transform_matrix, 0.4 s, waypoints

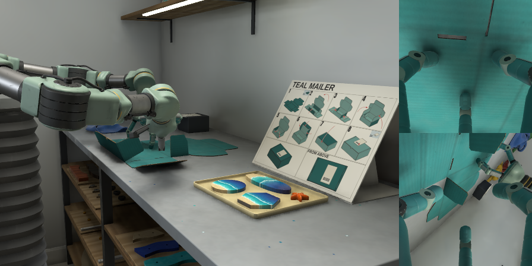R 546 -222 110, 31 82 -48, 16 45 88, 73, tips 0 -40 146, 40 23 146, -40 23 147. L 602 72 17, 0 -1 -100, 83 56 -1, 76, tips 0 46 147, 39 -24 146, -40 -23 146. Base. Camera 82 -1383 330, 45 87 -18, 89 -46 0
right matrix: -0.938 0.163 0.305 0.546 0.346 0.451 0.823 -0.222 -0.004 0.878 -0.480 0.110; gripper: 0.073; thumb: 0.000 -0.040 0.146; index: 0.040 0.023 0.146; middle: -0.040 0.023 0.147
left matrix: -0.562 0.827 -0.003 0.602 0.827 0.562 -0.006 0.072 -0.004 -0.006 -1.000 0.017; gripper: 0.076; thumb: 0.000 0.046 0.147; index: 0.039 -0.024 0.146; middle: -0.040 -0.023 0.146
base: 0.000 0.000 0.000

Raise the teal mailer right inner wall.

right matrix: -0.938 0.162 0.306 0.547 0.346 0.442 0.827 -0.222 -0.001 0.882 -0.471 0.109; gripper: 0.078; thumb: 0.000 -0.047 0.147; index: 0.040 0.024 0.146
left matrix: -0.568 0.823 0.001 0.601 0.823 0.568 0.003 0.072 0.001 0.003 -1.000 0.005; gripper: 0.073; index: 0.034 -0.026 0.147; middle: -0.039 -0.023 0.147
